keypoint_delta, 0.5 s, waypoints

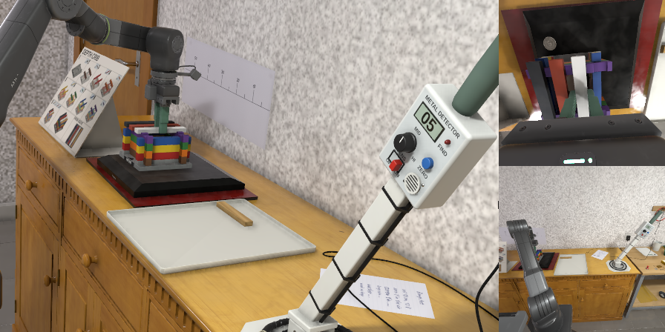R -194 416 1753, 0 100 0, 50 0 -87, 21. Base. Camera 559, 3 27 96, 99 -10 0

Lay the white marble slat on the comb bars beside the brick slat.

R500500500491499513506499487 B501501500
